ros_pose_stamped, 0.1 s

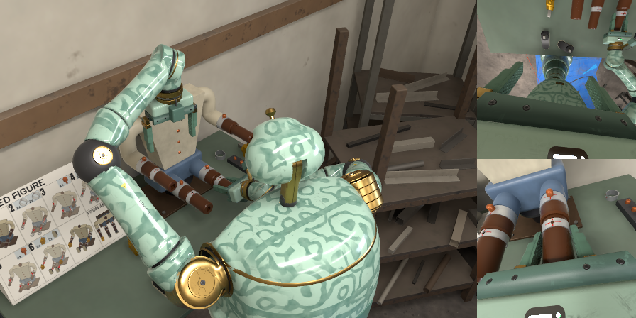R 568 -189 113, 91 17 -38, 19 -98 1, 47. L 403 83 512, 0 0 -100, 0 -100 0, 110. Base. Camera -539 577 1268, 63 -47 -61, -59 -81 2
right_pose: {position: {x: 0.5679, y: -0.1886, z: 0.1129}, orientation: {x: -0.827, y: -0.080, z: -0.555, w: 0.050}}
right_gripper: {position: 0.0471}
left_pose: {position: {x: 0.4031, y: 0.0832, z: 0.5124}, orientation: {x: -1.000, y: 0.000, z: 0.000, w: 0.000}}
left_gripper: {position: 0.1100}
base: {forward: 0.0000, left: 0.0000, turn_left: 0.000}

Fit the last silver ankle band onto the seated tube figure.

right_pose: {position: {x: 0.5785, y: -0.1865, z: 0.1126}, orientation: {x: -0.827, y: -0.080, z: -0.554, w: 0.050}}
right_gripper: {position: 0.0375}
left_pose: {position: {x: 0.4032, y: 0.0833, z: 0.5124}, orientation: {x: -1.000, y: 0.000, z: 0.000, w: 0.000}}
base: {forward: 0.0000, left: -0.0001, turn_left: 0.000}
